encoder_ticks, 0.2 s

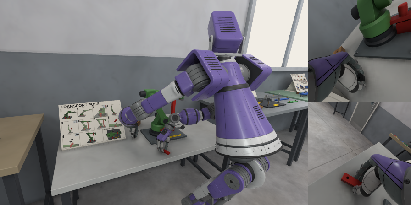R joints 51 8 -71 81 56 -54 -44, 312 150 16, -1 3 -100, -17 98 3, 17, tips 15 22 125, 24 54 125, 7 55 125, -10 40 59. L joints 68 34 -66 46 106 -39 -68, 568 233 15, 2 -3 -100, -63 78 -3, 20, tips 15 -28 124, 24 -62 125, 6 -64 125, -10 -43 56. Torso joints 462. Base. Camera -410 723 614, 79 -54 -29, -55 -83 4
2632,2138,1237,2967,2690,1435,1543,17,15,22,125,24,54,125,7,55,125,-10,40,59,2820,2440,1299,2576,3255,1599,1279,20,15,-28,124,24,-62,125,6,-64,125,-10,-43,56,462,0,0,2048

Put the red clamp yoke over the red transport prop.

2629,2141,1238,2966,2695,1441,1535,2,16,43,120,22,46,122,6,48,121,-10,41,57,2821,2441,1299,2577,3254,1598,1281,5,16,-40,121,23,-56,123,6,-57,122,-10,-43,56,462,0,0,2048
